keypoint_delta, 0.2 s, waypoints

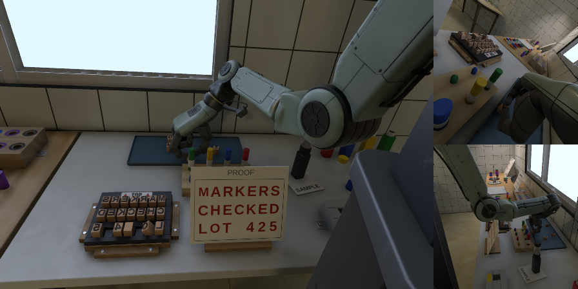R -45 450 632, 0 100 0, -95 0 -32, 2, tips 22 41 129, 24 71 131, 8 53 83, -13 48 74. Base. Camera 470, 4 54 84, 100 -8 0

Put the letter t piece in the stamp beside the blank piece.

R500499500496500499504500501t501507498i501494497m500500496r500501497 B500500500
